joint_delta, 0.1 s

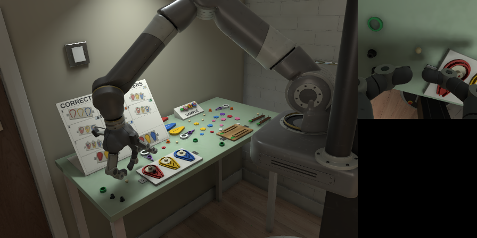R joints -13 44 36 98 -53 62 126, 504 338 53, 1 -9 -100, 22 -97 9, 13, tips 0 -19 158, 30 123 158, 0 17 161, -30 122 160. Torso joints 673. Base. Camera -177 801 569, 63 -67 -39, -75 -66 -7

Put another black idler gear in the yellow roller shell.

R447514503486485507540501t500500500i500501499m500500500r500504496 B500500500
